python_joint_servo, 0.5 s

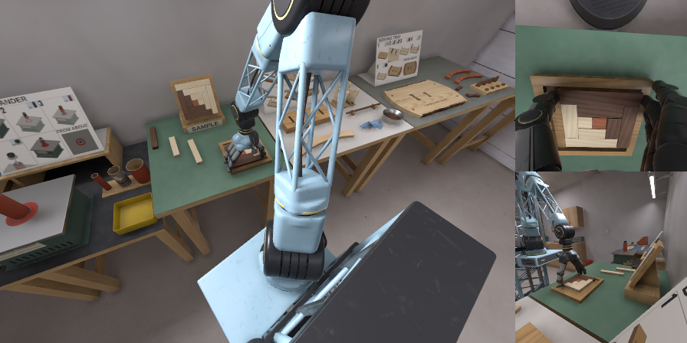R joints 44 24 24 127 -15 32 -83, 520 -191 39, 0 2 -100, 28 96 2, 144, tips 0 -86 176, 30 95 176, 0 82 179, -30 95 176. Torso joints 454. Base. Camera -1 156 748, 48 -38 -79, -62 -78 0
arm.servo_j([0.766, 0.414, 0.417, 2.222, -0.270, 0.561, -1.441])
arm.gripper.move(0.144)
arm.move_thumb(0.000, -0.086, 0.176)
arm.move_index(0.030, 0.095, 0.176)
arm.move_middle(0.000, 0.082, 0.179)
arm.move_ring(-0.030, 0.095, 0.176)
torso.move(0.454)
base.move(0.000, 0.000, 0.000)

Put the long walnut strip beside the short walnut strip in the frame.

arm.servo_j([0.764, 0.415, 0.416, 2.222, -0.272, 0.560, -1.439])
arm.gripper.move(0.146)
arm.move_thumb(0.000, -0.087, 0.176)
arm.move_ring(-0.030, 0.094, 0.177)
